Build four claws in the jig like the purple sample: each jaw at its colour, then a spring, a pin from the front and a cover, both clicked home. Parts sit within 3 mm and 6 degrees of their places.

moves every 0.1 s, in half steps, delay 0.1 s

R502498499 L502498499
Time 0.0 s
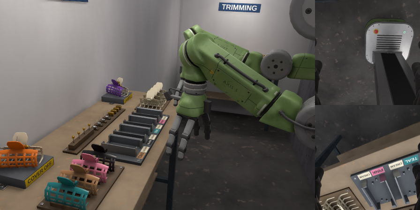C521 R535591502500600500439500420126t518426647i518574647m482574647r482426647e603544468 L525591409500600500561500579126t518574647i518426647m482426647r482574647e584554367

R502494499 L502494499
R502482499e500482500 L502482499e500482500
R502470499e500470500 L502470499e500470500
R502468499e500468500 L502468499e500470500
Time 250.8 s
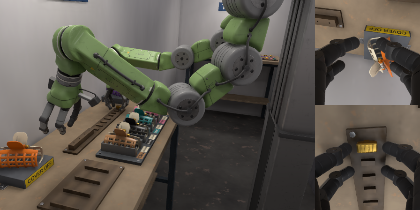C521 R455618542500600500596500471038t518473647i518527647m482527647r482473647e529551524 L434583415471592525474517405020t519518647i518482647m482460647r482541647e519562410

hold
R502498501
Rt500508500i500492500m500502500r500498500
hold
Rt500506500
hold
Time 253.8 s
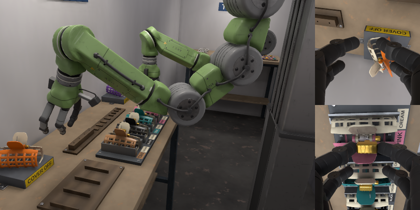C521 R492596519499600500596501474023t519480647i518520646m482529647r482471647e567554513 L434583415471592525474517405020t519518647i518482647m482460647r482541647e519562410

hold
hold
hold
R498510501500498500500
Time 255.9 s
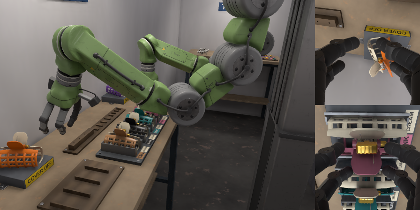C521 R491603518500600500597500477050t519464646i518530645m482529647r482471647e566557513 L434583415471592525474517405020t519518647i518482647m482460647r482541647e519562410

hold
Rt500503500
hold
hold
hold
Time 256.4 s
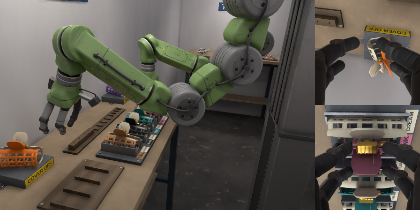C521 R491603518500600500597500477037t518474646i518527646m482529647r482471647e566557513 L434583415471592525474517405020t519518647i518482647m482460647r482541647e519562410

R502490501500502500500
R502480501502504499500
R501476502502506499500
R500478500
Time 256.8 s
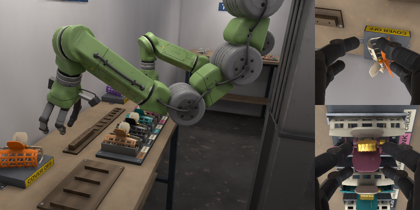C521 R491600519500600500597500475037t518474646i518527646m482529647r482471647e566556513 L434583415471592525474517405020t519518647i518482647m482460647r482541647e519562410

R501486502500502500500
R502494501
hold
hold
Rt500509500i500491500
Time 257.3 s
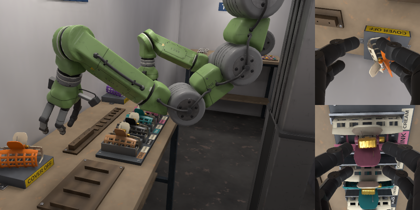C521 R491598519500600500596500474037t518474646i518527646m482529647r482471647e565554513 L434583415471592525474517405020t519518647i518482647m482460647r482541647e519562410

Rt500516501i500492502
Rt500516500i500492502
Ri500490501
Ri500488499
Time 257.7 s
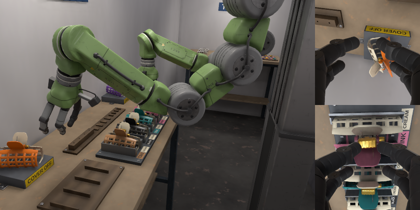C521 R491598519500600500596500474016t518488647i518520648m482529647r482471647e565554513 L434583415471592525474517405020t519518647i518482647m482460647r482541647e519562410

hold
hold
Ri500498499
hold
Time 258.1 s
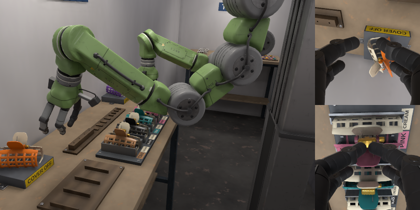C521 R491598519500600500596500474001t518492647i518508647m482529647r482471647e565554513 L434583415471592525474517405020t519518647i518482647m482460647r482541647e519562410

hold
R502504499
R502510499
R502512501
R502510501
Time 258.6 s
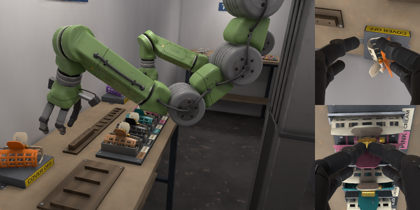C521 R491599519500600500596500474000t518492646i518508646m482529647r482471647e565555513 L434583415471592525474517405020t519518647i518482647m482460647r482541647e519562410

R502514501498502501500
R503518503i500500501
R505522503t500500501
R503526503i500500502
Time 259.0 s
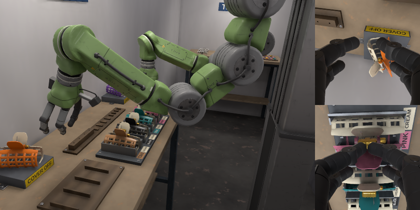C521 R491600519499600500596501473000t518492646i518508646m482529647r482471647e565556513 L434583414471592525474517405020t519518647i518482647m482460647r482541647e519562410

Rt500499502i500498502
Ri500496502
R505526503498498499500
hold
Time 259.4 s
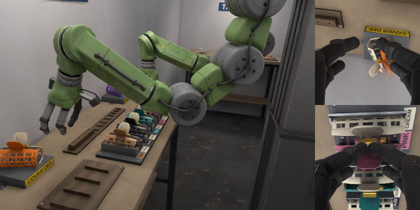C521 R491600519499600501596501473000t518493647i518508647m482529647r482471647e565556513 L434583414471592525474517405020t519518647i518482647m482460647r482541647e519562410

R503524505t500500499i500500499
R503506505t500500499i500501500
R503482505t500499500
R501458510i500502501m500502500r500498500
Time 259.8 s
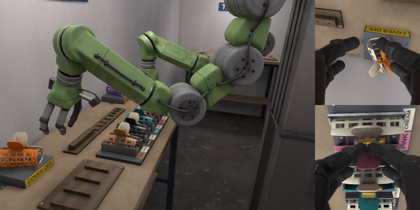C521 R491600519500600501596500473000t518492646i518508646m482529647r482471647e565556513 L434583414471592525474517405020t519518647i518482647m482460647r482541647e519562410

R500442516t500492500i500509500m500505500r500495500
R496446540494500502500t500483500i500517500m500510500r500489500
R490458565488500503500t500479500i500521500m500514500r500485500
R483470585486500504500t500480500i500521500m500517500r500482500
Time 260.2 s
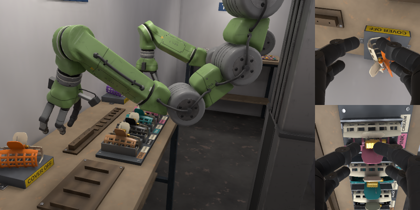C521 R489589525499600497596500473023t518480647i518519647m482535647r482464647e563550514 L434583415471592525474517405020t519518647i518482647m482460647r482541647e519562410

R478476597486500504500t500482500i500520500m500518500r500482500
R478482595486500504500t500482500i500519500m500519500r500481500
R483482583489500505500t500482500i500519500m500518500r500482500e467468540 Le500502500
R490486563493500504500m500511499r500489499e478470533 Le498504501
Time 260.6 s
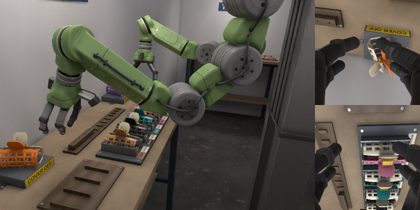C521 R485584544497599486596499473071t518456647i518543647m482557648r482441647e556545522 L433583415471592525474517405020t519518647i518482647m482460647r482541647e519562410

R495488543495500503500m500504499r500496499
R499494521m500499499r500502499
Rm500497500r500504500
Rm500496500r500504500
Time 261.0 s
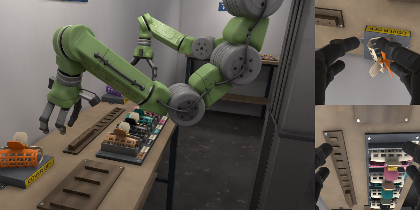C521 R483582552495598483596500474090t518447647i518553647m482564647r482436646e552540527 L434583415471592525474517405020t519518647i518482647m482460647r482541647e519563410

Rm500496500r500504500
Rm500495500r500504500
Rm500495500r500505500
Rm500495500r500505500
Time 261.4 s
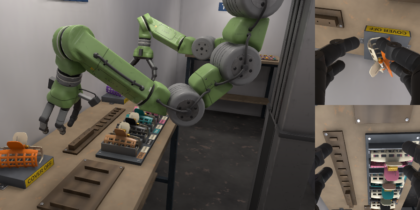C521 R483583552495598483596500474090t518447647i518553647m482559647r482441646e552540527 L434583415471592525474517405020t519518647i518482647m482460647r482541647e518563410

R502498499m500495500r500505500
Rr500504500
hold
hold
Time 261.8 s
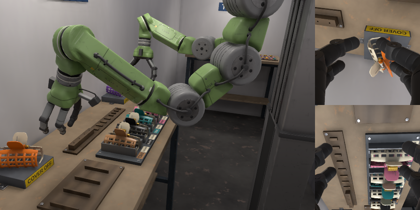C521 R483582552495598483596500474090t518447647i518553647m482553647r482446646e552540527 L434583415471592525474517405020t519518647i518482647m482460647r482541647e518563410

hold
hold
hold
hold
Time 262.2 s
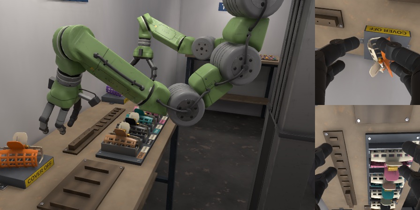C521 R483582552495598483596500474090t518447647i518553647m482553647r482447646e552540527 L434583415471592525474517405020t519518647i518482647m482460647r482541647e518563410

hold
hold
hold
hold
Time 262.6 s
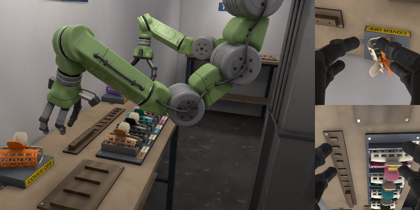C521 R483582552495598483596500474090t518447647i518553647m482553647r482447646e552540527 L434583415471592525474517405020t519518647i518482647m482460647r482541647e518563410

done
